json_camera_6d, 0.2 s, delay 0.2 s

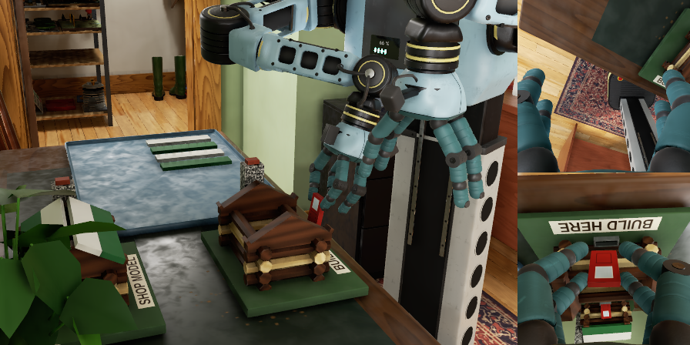R 120 47 1078, -33 93 16, 34 28 -90, 29, tips 19 -23 131, 19 23 131, -19 24 131, -19 -24 131. L 195 6 770, -1 94 35, -72 -25 64, 112, tips 19 66 131, 19 -66 131, -19 -66 131, -19 66 131. Base. Camera 527, 1 -94 -35
{"right": {"position": [0.120, 0.047, 1.078], "rotation": [0.880, 0.245, 0.407, 0.339, 0.278, -0.899], "gripper": 0.029, "thumb": [0.019, -0.023, 0.131], "index": [0.019, 0.023, 0.131], "middle": [-0.019, 0.024, 0.131], "ring": [-0.019, -0.024, 0.131]}, "left": {"position": [0.195, 0.006, 0.770], "rotation": [-0.690, 0.248, -0.680, -0.724, -0.252, 0.642], "gripper": 0.112, "thumb": [0.019, 0.066, 0.131], "index": [0.019, -0.066, 0.131], "middle": [-0.019, -0.066, 0.131], "ring": [-0.019, 0.066, 0.131]}, "base": [0.000, 0.000, 0.000]}

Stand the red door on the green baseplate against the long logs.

{"right": {"position": [0.114, 0.077, 1.078], "rotation": [0.841, 0.341, 0.421, 0.355, 0.241, -0.903], "gripper": 0.029, "thumb": [0.019, -0.023, 0.131], "index": [0.019, 0.023, 0.131], "middle": [-0.019, 0.012, 0.128], "ring": [-0.019, -0.013, 0.128]}, "left": {"position": [0.194, 0.005, 0.771], "rotation": [-0.690, 0.248, -0.680, -0.724, -0.253, 0.642], "gripper": 0.112, "thumb": [0.019, 0.066, 0.131], "index": [0.019, -0.066, 0.131], "middle": [-0.019, -0.066, 0.131], "ring": [-0.019, 0.066, 0.131]}, "base": [0.000, 0.000, 0.000]}
